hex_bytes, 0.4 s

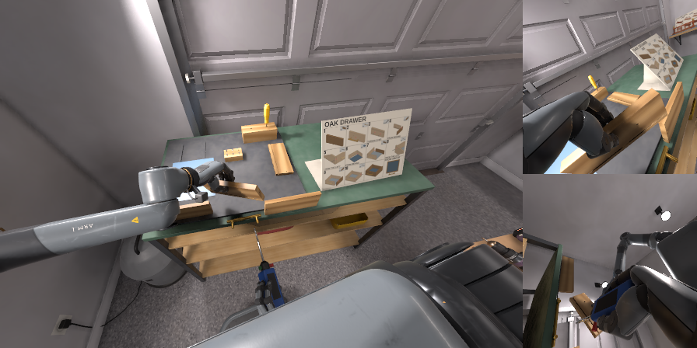R 22 609 93, -24 -11 97, -76 -60 -25, 37, tips 18 20 123, 26 71 125, 6 76 124, -14 68 122. L -112 453 350, 31 94 13, -33 23 -92, 11, tips 16 -34 123, 25 -62 124, 6 -61 124, -14 -61 121. Base. Camera 636, 0 75 66, 100 0 0

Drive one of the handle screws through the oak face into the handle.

89D75F71889480379BC617EA7FC8028008008008008008008008008009F69EAA6C7296994F4FFF800800800800800800800800800800800800800800800
